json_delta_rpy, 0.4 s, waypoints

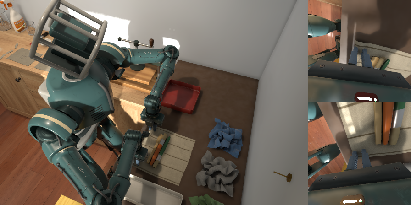R 285 -80 13, -1 0 -100, 100 -4 -1, 14. L 297 128 13, 1 1 -100, 100 -5 1, 13. Base. Camera 529 -540 1017, -21 63 -75, 95 33 1

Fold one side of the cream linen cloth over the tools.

{"right": {"position": {"x": 1.9, "y": 0.7, "z": -2.0}, "rotation": {"roll": 0.0, "pitch": 0.2, "yaw": 0.0}, "grip": 0.07}, "left": {"position": {"x": 3.8, "y": 1.3, "z": -2.0}, "rotation": {"roll": -0.2, "pitch": -0.2, "yaw": -0.3}, "grip": 0.07}, "base": {"forward": -0.5, "left": 0.1, "turn_left": 0.0}}
